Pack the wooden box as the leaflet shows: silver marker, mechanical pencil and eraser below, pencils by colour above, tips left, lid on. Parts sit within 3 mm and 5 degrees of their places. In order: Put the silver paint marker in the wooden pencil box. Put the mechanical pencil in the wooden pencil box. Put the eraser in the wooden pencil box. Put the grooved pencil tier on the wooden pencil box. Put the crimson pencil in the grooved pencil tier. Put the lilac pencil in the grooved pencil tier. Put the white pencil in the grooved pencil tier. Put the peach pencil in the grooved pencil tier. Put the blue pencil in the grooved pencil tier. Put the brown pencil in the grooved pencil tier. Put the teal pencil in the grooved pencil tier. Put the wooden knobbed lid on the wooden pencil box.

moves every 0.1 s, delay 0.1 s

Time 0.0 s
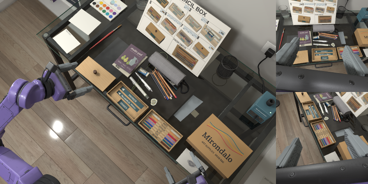C568 R541756289473553580585474546094e590727168 L457726357569552551556507417094e367758303

hold
B503500505
B509500518
L500500501 B518501536
R500501503 B526501552
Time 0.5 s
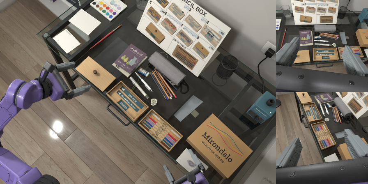C568 R539756295469553579582473550094e594727177 L452726359566552554560507420094e365758301

L499502503 B532502562
B535502567
L498500500 B535502568
B532502561
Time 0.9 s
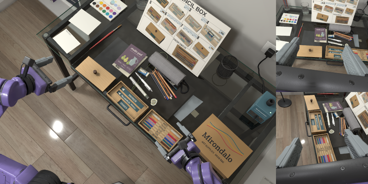C568 R530756320455553572572474565094e605727213 L432727367555552565573507433094e357758292

B526501551
B518501535
L501499498 B509500517
hold
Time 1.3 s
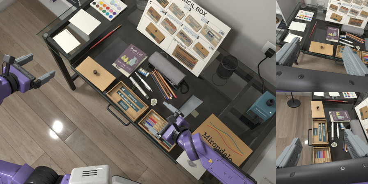C568 R522756334447553566564474572094e609727236 L419727369548552571581507441094e353758286

R501499497 L502499498
hold
hold
hold
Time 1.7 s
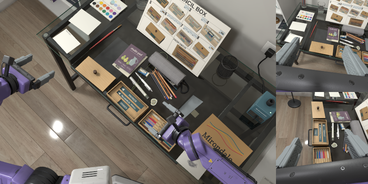C568 R522756333447553566564474572094e609727235 L420726369548552571580507441094e353758287

hold
hold
R500495503499500500497
R499493508499501501487
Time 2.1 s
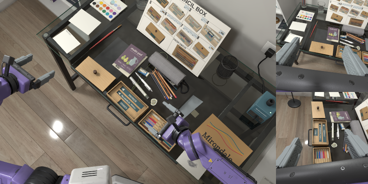C568 R522756333447553566564474572091e609727235 L420726369548552571580507441094e353758287

R498507518497502501500
R497527527495504502489
R497545535493505503500
R497555540492506504490
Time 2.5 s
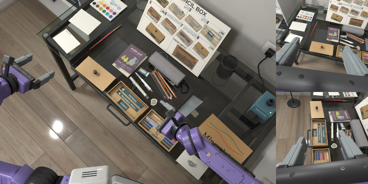C568 R521761339448555565567478571070e606724242 L420726368548552571580507441094e353758287

R497560541492506504500
R496562542492506504489
R496563541492506504500
R496562542492506504489
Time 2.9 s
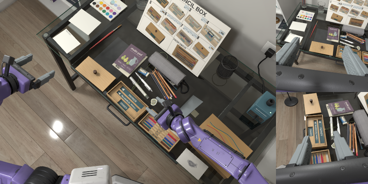C568 R520779352450559563572487568049e602724258 L420726369547552571580507441094e353758287

R496563542492506503500
R497562542492506503491
R497560540493506503500
R497556538494506503500
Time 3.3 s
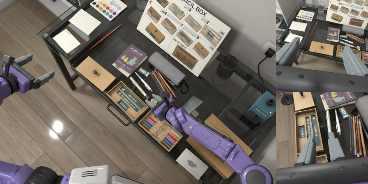C568 R519798365452563561576496565029e596731273 L420727369547552571580507441094e353758287

R497546531
R498535524497503501500
R499521515
R500511508
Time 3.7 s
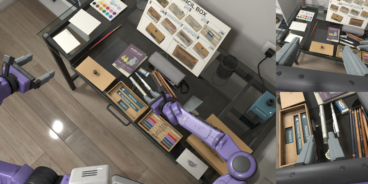C568 R518810374453564560578500562029e590738281 L420727369548552571580507441094e353758287

hold
hold
hold
hold
R497507506
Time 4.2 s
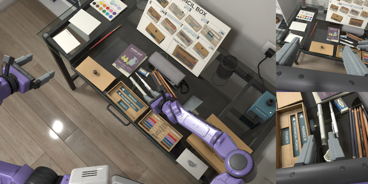C568 R518812374453565560579500562029e590738282 L420727369548552571580507441094e353758287

R493514511
R489522516500500501500
R487524517
R490522513
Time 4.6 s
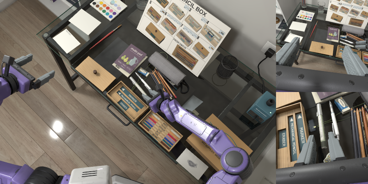C568 R515817378453564560579500562029e586742286 L420727369548552571580507441094e353758287

R494516508
R497510504
hold
hold
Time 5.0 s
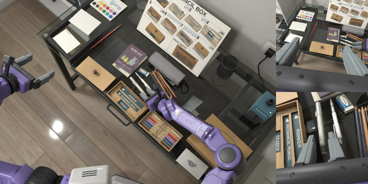C568 R513821380452564560579500562029e584745288 L420727369548552571580507441094e353758287

R500500500500500500471
hold
hold
hold
hold
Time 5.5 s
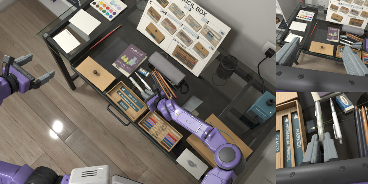C568 R513821380452564560579500562013e584745288 L420727369548552571580507441094e353758287

hold
R500493499
R499484498500499499500
R495473490497497497500
R491466481494494495500
R486465471491492493500
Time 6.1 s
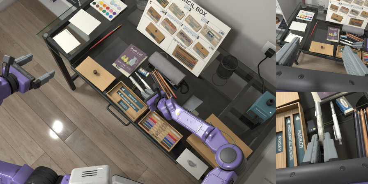C568 R513818380453565560578500562013e584743288 L420727369548552571580507441094e353758287

R484469466490491492500
R485482469492492494500
R488495476
R492502485497497498500
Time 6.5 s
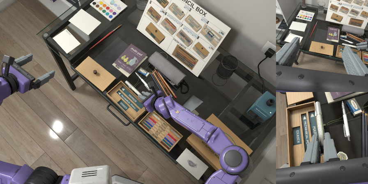C568 R509808370453574549572500569013e585734285 L419726369548552571580507441094e353758287

R496504492
hold
hold
hold
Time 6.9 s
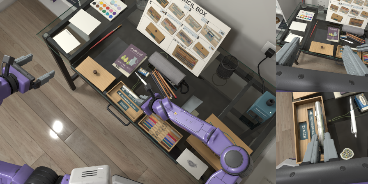C568 R507809367453575547571501570013e585734285 L420727369548552571580507441094e353758287

hold
R497505503
R494510506
R493516507
R495519506
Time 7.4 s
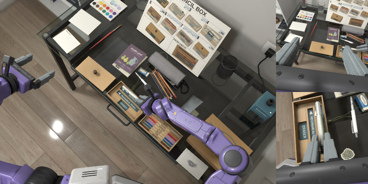C568 R506810368453575546571501570013e583735287 L420726369548552571580507441094e353758287

R498517503
R500512501501501500510
R500507500500501500507
hold
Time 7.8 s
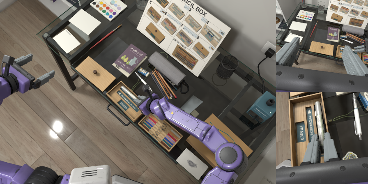C568 R505815369453575547571501570023e582737288 L420727369548552571580507441094e353758287

R500501500500500500500
hold
hold
hold
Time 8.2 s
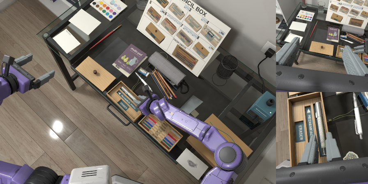C568 R505816369454575547571500570020e582737288 L420727369548552571580507441094e353758287

R501491502
R503484507501501501503
R511484523503503503500
R518490539506505505503
R524497551507506506500
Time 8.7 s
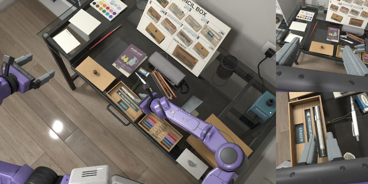C568 R507812373453574549573500569027e583738288 L419726369548552571580507441094e353758287

R526501555508506507500
R523502548507506506500
R519502537506505505500
R512501523
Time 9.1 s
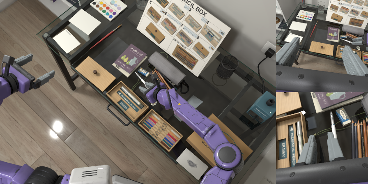C568 R514812388452567557576501564026e582748290 L420727369548552571580507441094e353758287

R507501513
hold
hold
R500500500501500500500
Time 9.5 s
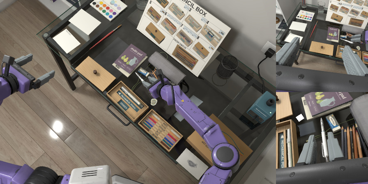C568 R516812393452564559578501563026e582751290 L420727369548552571580507441094e353758287

hold
hold
hold
R496506505500500500497
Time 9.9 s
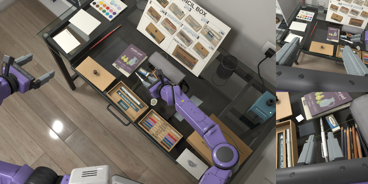C568 R516812393452564560578500563026e582751290 L420727369548552571580507441094e353758287

R492514511500501500497
R488521515
R487524517
R489521513
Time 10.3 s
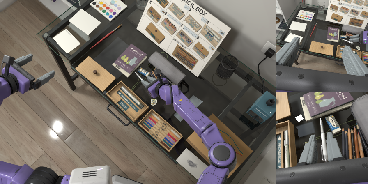C568 R513816396452564560578500562023e577755293 L420727369548552571580507441094e353758287

R494517508
hold
hold
hold
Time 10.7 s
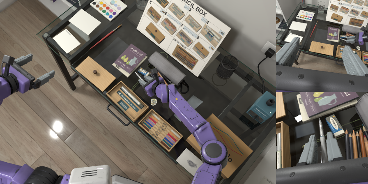C568 R511821398452564560578500562023e574759295 L420727369548552571580507441094e353758287

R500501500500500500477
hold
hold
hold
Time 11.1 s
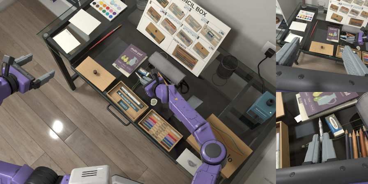C568 R511822398452564560578500562009e574759295 L420727369548552571580507441094e353758287

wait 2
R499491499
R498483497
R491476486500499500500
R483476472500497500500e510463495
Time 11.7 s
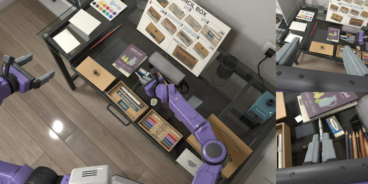C568 R511818398452564560578500562010e575756294 L420727369548552571580507441094e353758287

R474482457500495500500e510456493
R468488448500494500500e505454494
R467494444500494500500
R468496445499494500500
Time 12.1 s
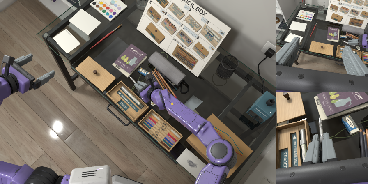C568 R502813384449563558575499566009e577742292 L420726369548552571580507441094e353758287

R472498453499494500500
R479499464
R487500478
R493500489
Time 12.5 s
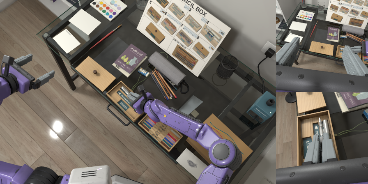C568 R495812372447564555572500570009e578737291 L420727369548552571580507441094e353758287

hold
hold
hold
hold
R497505502
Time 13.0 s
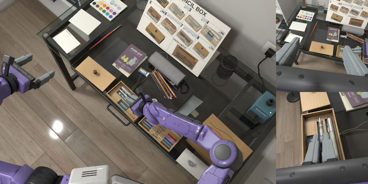C568 R494812371446564555572500570009e578737291 L420727369548552571580507441094e353758287

R494511504500499500500
R493517505
R495519504
R498516502
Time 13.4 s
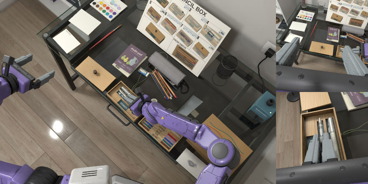C568 R493816372446564554571500571009e576740292 L419727369548552571580507441094e353758287

R500511501500500500510
R500506500500500500505
hold
R500502500
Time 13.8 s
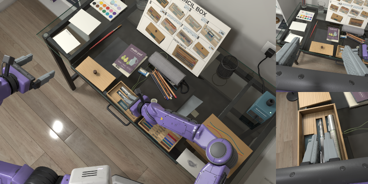C568 R492819372446564554571500571014e576743293 L420726369548552571580507441094e353758287

hold
hold
hold
R501492499 L504494501
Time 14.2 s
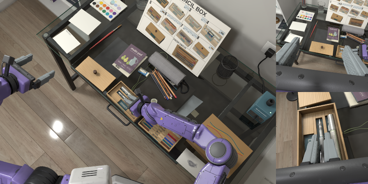C568 R493819372446564554571500571014e576743293 L420727369548552571580507441094e353758287

R502484497500500500505 L509491503499500500497
R510475488 L521502508498500501500
R518470477500500500507 L533519513497500502497
R527468466 L544536517496500502500
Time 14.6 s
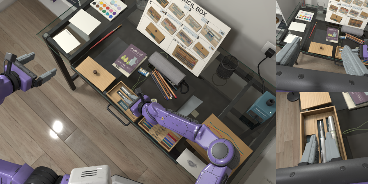C568 R495814370446564554571500570026e579738290 L424727371547553570580507441088e354754290

R532467459500500501506 L550546520495500502500
R534468455 L552550520495500502500
R535468454500500500506 L553551520495499502495
R533470455 L553552520495499502500
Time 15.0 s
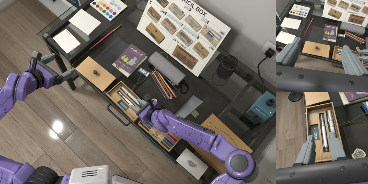C568 R505804357446564555571500570038e591731278 L439741377546558567581505441083e356749295

R530472459 L553552520495500502497
R524478466 L553552521495500502500
R518483474 L553552521495500502497
R511490484 L553552521495500502500
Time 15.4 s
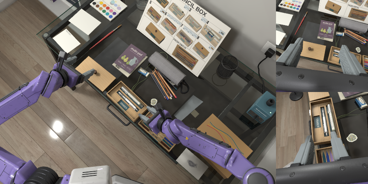C568 R514796346446564555571500570038e598724264 L456756384544563564581504441077e362741306

R505495492499500500503 L553552521495500502500
L553551521496500502500
L553551521496500502495e546491543
L553552521496500502500
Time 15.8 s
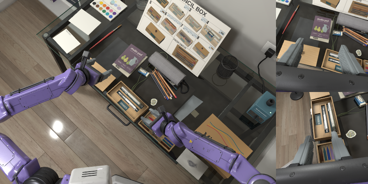C568 R515794344446564555571500570041e599723262 L470770390542567561581503441072e370736315

L553552520495500502497
L554552520495499502500
L553551521495499502500
L553551521495499502500
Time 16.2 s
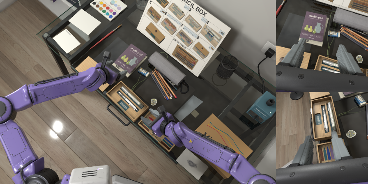C568 R515794344446564555571500570041e599723262 L488788397540572557581502442069e391736331

L553550521496500502495
L551550520496500502500
L548547518496500501500
L539540515
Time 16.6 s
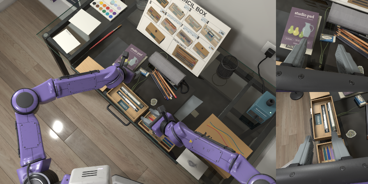C568 R515794344446564555571500570041e599723262 L503803403538576553581501442064e409741339

L529531511
R500500499 L517519507500500500500
hold
hold
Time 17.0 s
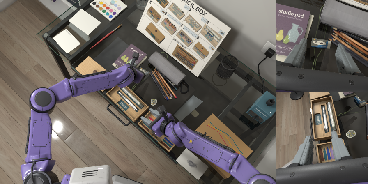C568 R515795344446564555571500570041e599723262 L511811406538577552581500442064e418746340

hold
hold
L503507505
L507515510
L511522515500499500500
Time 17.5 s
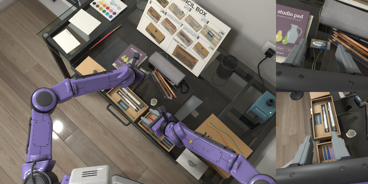C568 R515795344446564555571500570041e599723261 L511812407538576552581500442064e420747341

L512525518
L509522514
L505517509
hold
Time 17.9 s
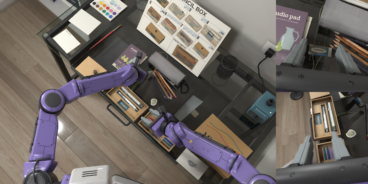C568 R515795344446564555571500570041e599723261 L514819412537577552582500442064e426752341

hold
L500502500
L500501500500500500460
L500500500500500500460
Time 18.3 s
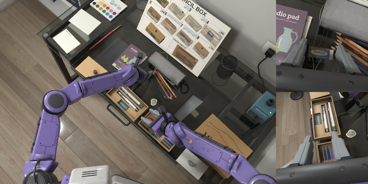C568 R515795344446564555571500570041e599723261 L515821412537576553582500442064e427753341

L500500500500500500460
L500500500500500500490
L500500500500500500490
L500500500500500500490
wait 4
L499492498
L497484495500501500500
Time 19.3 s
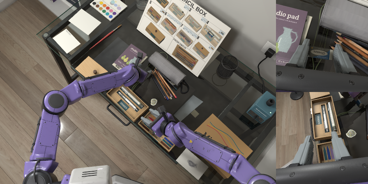C568 R515795344446564555571500570041e599723261 L515821412537577553582500442053e427753341

L490480482500502500500
L482481467500504500500
L474485454500505500500
L469487445500506500500
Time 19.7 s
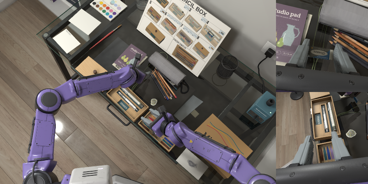C568 R515795344446564555571500570041e599723262 L510815405539576552580500440053e418747340

L466490441499507500500
L466491439499507500500
L466491438499507500500e446492483
L466491439499507500500e450494481
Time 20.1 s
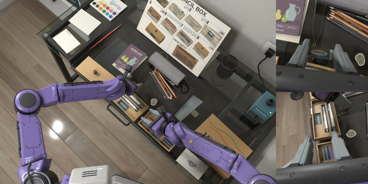C568 R515795344446564555571500570041e599723261 L500812387542576549576500434053e401743337

L468493441499507500500e451498479
L470497446499506500500
L477503457
L483509469500503501500
